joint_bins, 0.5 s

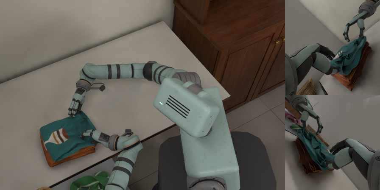R joints 30 53 -4 84 148 -73 -56, 558 -279 74, 27 63 -73, 29 67 68, 35, tips 12 16 105, 18 63 106, 4 63 106. L joints 84 15 -86 106 21 -109 131, 496 -145 79, 64 -22 -73, -69 24 -68, 34, tips 12 -16 104, 18 -63 105, 3 -63 105. Torso joints 147. Base. Camera 329 569 1331, -5 -60 -80, -100 7 1

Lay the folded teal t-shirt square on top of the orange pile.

130 124 124 131 121 134 129 111 129 128 128 128 128 128 128 128 128 134 127 125 118 128 138 130 109 128 128 128 128 128 128 128 128 128 128 128 128 128
